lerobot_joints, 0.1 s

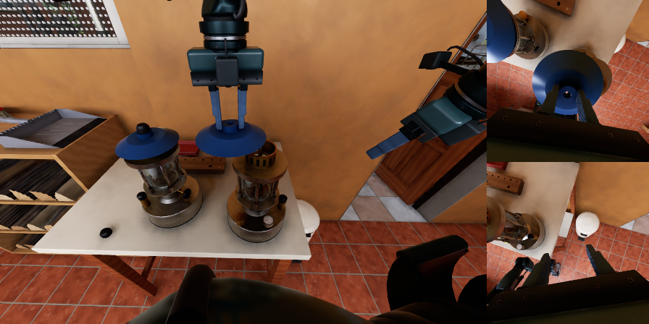R joints 123 99 -84 130 -76 99 19, 317 -379 292, 41 11 -91, 25 -97 0, 68. L joints 131 0 -103 73 -48 92 61, 409 -64 343, 0 0 -100, -14 -99 0, 33. Torso joints 352. Base. Camera 112 -20 489, 75 -18 -64, -23 -97 0
{"right_j1.pos": 123.2, "right_j2.pos": 99.1, "right_j3.pos": -83.7, "right_j4.pos": 130.0, "right_j5.pos": -75.9, "right_j6.pos": 99.2, "right_j7.pos": 19.5, "right_grip.pos": 62, "left_j1.pos": 130.8, "left_j2.pos": 0.2, "left_j3.pos": -102.5, "left_j4.pos": 72.7, "left_j5.pos": -47.5, "left_j6.pos": 92.2, "left_j7.pos": 60.8, "left_grip.pos": 30, "t1.pos": 351.7, "forward.pos": 0.0, "left.pos": 0.0, "turn_left.pos": 0.0}

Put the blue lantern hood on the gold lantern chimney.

{"right_j1.pos": 123.2, "right_j2.pos": 99.1, "right_j3.pos": -83.7, "right_j4.pos": 130.0, "right_j5.pos": -75.8, "right_j6.pos": 99.2, "right_j7.pos": 19.4, "right_grip.pos": 62, "left_j1.pos": 130.2, "left_j2.pos": -6.0, "left_j3.pos": -101.7, "left_j4.pos": 66.6, "left_j5.pos": -47.2, "left_j6.pos": 92.7, "left_j7.pos": 61.6, "left_grip.pos": 21, "t1.pos": 351.7, "forward.pos": 0.2, "left.pos": 0.2, "turn_left.pos": 0.0}
